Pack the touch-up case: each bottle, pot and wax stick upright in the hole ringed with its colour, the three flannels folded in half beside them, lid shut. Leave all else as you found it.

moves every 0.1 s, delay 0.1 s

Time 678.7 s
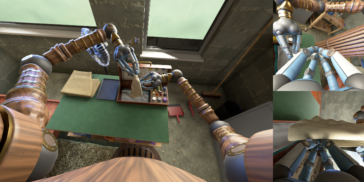C557 R504666370404529494475432569000t500490681i511498683m499510683r489501684e615653280 L497623361551552432542415467000t500510680i513503682m499492683r486497682e382591341

hold
hold
hold
hold
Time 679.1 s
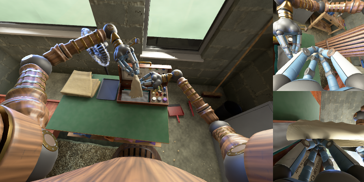C557 R504666370404529494475432569000t500490681i511498682m499509683r489501684e615653280 L497623361551552432542415467000t500510680i513503682m499492683r486497682e382591341

hold
hold
hold
hold
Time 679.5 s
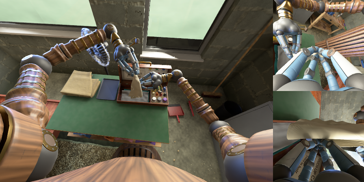C557 R504666370404529494475432569000t500490681i511498682m499509683r489501684e615653280 L497623361551552432542415467000t500510680i513503682m499492683r486497682e382591341

R500499498500500498500 L497499499502502500500
R501498498500500497500 L496498498503504499500
R502496497500500496500 L496497497504504499500
R501496496501500496500 L495497497504505499500
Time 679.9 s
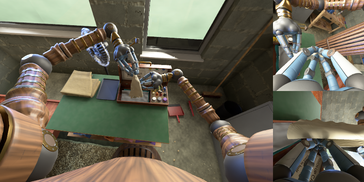C557 R504666370405532494473433569000t500490681i511498682m499509683r489501684e617652281 L496623361549554431540416463000t500510680i513503682m499492683r486497682e382591341

R502495496501501495500 L494497498505506499500
R503495496500501494500 L493497497506507499500
R503494496500501494500e512488506 L493496497506507499500
R503493495500501494500 L493496497506508499500
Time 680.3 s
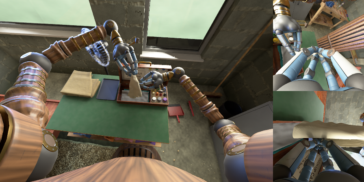C557 R506664369408539495468435569000t500490681i511498682m499509683r489501684e620649281 L494622360544558432535419453000t500510680i513503682m499492683r486497682e382589342

R504493495500501493500 L492497497507509499500
R504493495501500492500 L491498497508509499500
R504492495501501492500 L491497496509510498500
R504491494500501491500 L491497496509511498500
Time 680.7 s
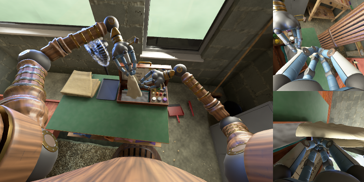C557 R508662367413549496462438569000t500490681i511498682m499509683r489501684e626644283 L490621359536565433526424440000t500510680i513503682m499492683r486497682e383586343

R504490494500501491500 L491497497509511499500
R505490494501501491500 L490498497510512499500e501488503
R504490494501501490500 L491500496510512498500e500490502
R504490494500501490500 L490500497510512498500
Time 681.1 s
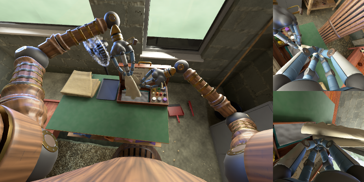C557 R511658365421561498456444570000t500490681i511499682m499509683r489501684e631637287 L486621359526574438512434426000t500510680i513504682m499492683r486497682e383582344

R504490494500501490500 L490501497511512498500
R504490494501501489500 L490502497511513498500
R503490494501501489500e508474519 L491502497511513498500e496484500
R503490494500501489500 L491503497511513498500e493474499
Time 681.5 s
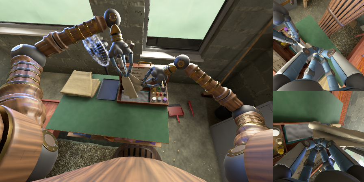C557 R514654363432573500448451570000t500490681i511499682m499509683r489501684e636628293 L482622358517583447495447416000t500510680i513504681m499492683r486497682e381580343

R503490495500502489500 L491504498511513498500e495481499
R502490495500502489500 L491505498511513498500
R502491495500501489500 L491507498511513498500
R501491495501501490500 L492507498511512498500
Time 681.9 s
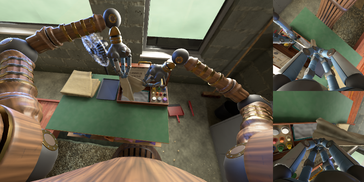C557 R516650361445583502443460572000t500490681i511499682m499509683r489501684e638617301 L479624358510590459475462411000t500510680i513504681m500492683r486497682e378572342

R501492495501501490500 L492508498510512498500
R501492496500501490500 L493508499510512498500
R500492497500501490500 L494509499510512498500
R499493496500501490500 L494509499510512498500
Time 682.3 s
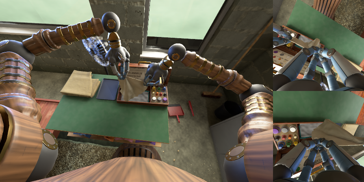C557 R517647360458591503439469573000t500490681i511499682m499509683r489501684e637607309 L476628359507596472458477412000t500510680i512504681m500492683r486497682e375573340

R499494496500501490500 L494509499510511498500
R499494497501501491500 L494509499509510499500e494501495
R499494497501501492500 L495509499509510499500e494501495
R499494496500501492500 L496509500509510498500e493503494
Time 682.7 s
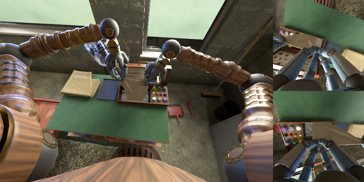C557 R518645359471596505436477573000t500490681i511498682m499509683r489501684e634599318 L474634359505599485443490418000t500510680i512504681m500492683r486497682e372575337

R498495497500501492500 L496509499508509498500e493503494
R497495498500501493500 L496508499507508499500e494503495
R498496498500501494500 L497507500506507499500
R498496497501501494500 L497507499506506498500
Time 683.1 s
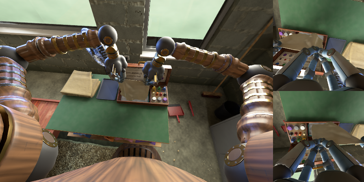C557 R518643358482598505435484574000t500490681i511498682m499509683r489501684e629591324 L473637360506600495432501427000t500510680i512504681m500492683r486497682e369575335

R498496498501500495500 L498506499505506499500
R498497498500500495500 L498505499505506499500
R498498498500501496500 L498504499504504499500
R498498498500501497500 L498504499503503499500
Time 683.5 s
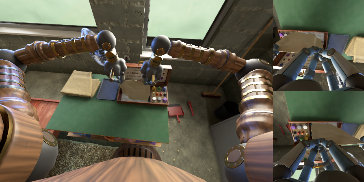C557 R518642357489599506434489575000t500490681i511498682m499509683r489501684e626587328 L472640360508600503426507433000t500510680i512504681m500492683r486496682e367577333

R499498499500500498500
hold
hold
hold
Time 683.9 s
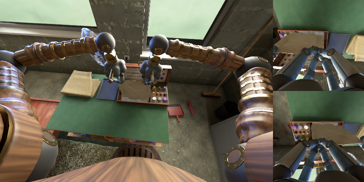C557 R518641357492599506434490575000t500490681i511498682m499509683r489501684e624585330 L472641360508600504425509435000t500510680i512504681m500492683r486496681e366578332

hold
hold
hold
hold
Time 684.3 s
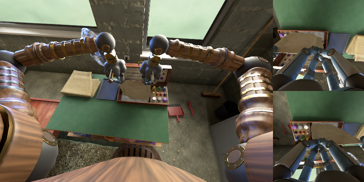C557 R518641357492599506434490575000t500490681i511498682m499509683r489501684e624585330 L472641360508600504425509435000t500510680i512504681m500492683r486496681e366578332

hold
hold
hold
hold
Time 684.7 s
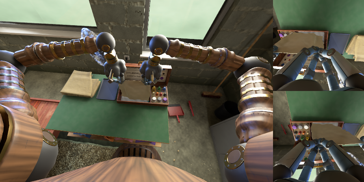C557 R518641357492599506434490575000t500490681i511498682m499509683r489501684e624585330 L472641360508600504425509435000t500510680i512504681m500492683r486496681e366578332

hold
hold
hold
hold
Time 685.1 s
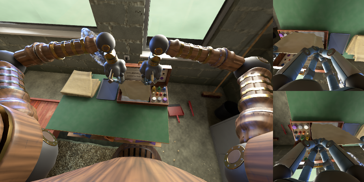C557 R518641357492599506434490575000t500490681i511498682m499509683r489501684e624585330 L472641360508600504425509435000t500510680i512504681m500492683r486496681e366578332

hold
hold
hold
hold
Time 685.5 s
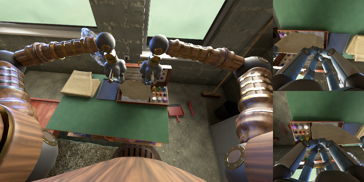C557 R518641357492599506434490575000t500490681i511498682m499509683r489501684e624585330 L472641360508600504425509435000t500510680i512504681m500492683r486496681e366578332

hold
R499501499e501498500 L499501499
R499503499 L499503499
R500505500 L498505498
R500506501 L498507498
